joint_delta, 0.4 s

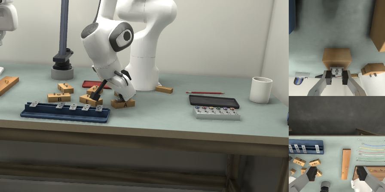R joints 22 3 5 128 0 49 27, 534 -120 246, 0 0 -100, 0 -100 0, 80. L joints 10 12 9 158 -33 39 -8, 336 293 39, -26 42 -87, -85 -53 0, 20. Camera 1575 333 438, -95 3 -30, 1 100 7

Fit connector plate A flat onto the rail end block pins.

L501507498497495496503515
